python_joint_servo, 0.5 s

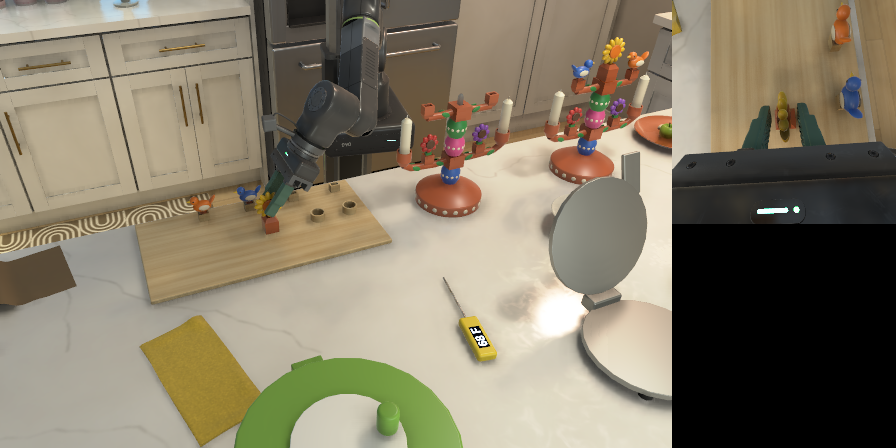R joints 15 49 78 -47 46 -84, 638 -318 984, 12 -57 -81, -98 -20 0, 30. Torso joints 488. Base. Camera 1571 -359 1613, -79 15 -59, 18 98 0
arm.servo_j([0.256, 0.863, 1.357, -0.823, 0.798, -1.473])
arm.gripper.move(0.030)
torso.move(0.488)
base.move(0.000, 0.000, 0.000)

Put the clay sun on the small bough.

arm.servo_j([0.257, 0.863, 1.358, -0.822, 0.798, -1.474])
arm.gripper.move(0.000)
